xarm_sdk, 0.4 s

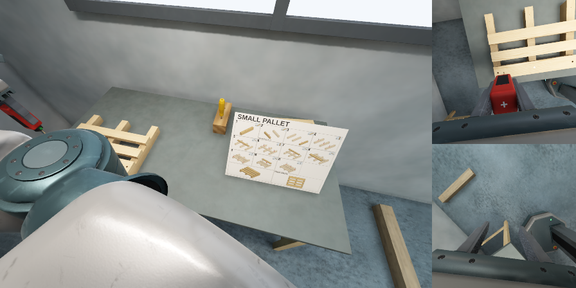R 423 -541 279, 0 0 -100, -91 40 0, 76. L 34 886 272, -1 0 -100, 40 -92 -1, 42. Base. Head 37 54. Camera 109 47 729, 47 36 -81, 61 -80 0
right.set_servo_cartesian([422.7, -540.7, 279.3, -179.8, 0.0, -113.9])
right.set_gripper_position(507)
left.set_servo_cartesian([33.5, 886.3, 272.0, -179.6, 0.2, 23.3])
left.set_gripper_position(278)
base.move(0.0, 0.0, 0.0)
head.move(37.2, 53.8)

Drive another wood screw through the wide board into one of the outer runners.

right.set_servo_cartesian([423.0, -541.7, 278.6, -179.8, 0.1, -113.9])
left.set_servo_cartesian([118.2, 801.9, 268.3, -180.0, 0.0, 23.2])
left.set_gripper_position(212)
base.move(-0.1, -0.1, 0.0)
